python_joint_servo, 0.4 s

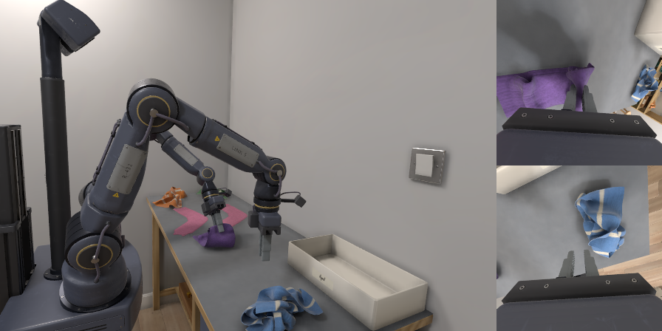R joints -3 20 -10 96 -18 63 17, 456 -295 896, 0 0 -100, -26 -96 0, 18. L joints 13 35 22 106 -2 35 14, 474 78 824, 10 -53 -84, 13 -83 54, 10. Torso joints 410. Base. Camera 94 -906 1231, 44 89 -14, 90 -44 4
right.servo_j([-0.046, 0.351, -0.168, 1.672, -0.322, 1.106, 0.298])
right.gripper.move(0.018)
left.servo_j([0.235, 0.614, 0.387, 1.842, -0.033, 0.605, 0.238])
left.gripper.move(0.010)
torso.move(0.410)
base.move(0.000, 0.000, 0.000)

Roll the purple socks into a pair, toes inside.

left.servo_j([0.555, 0.658, 0.578, 1.963, 0.142, 0.426, 0.022])
left.gripper.move(0.006)
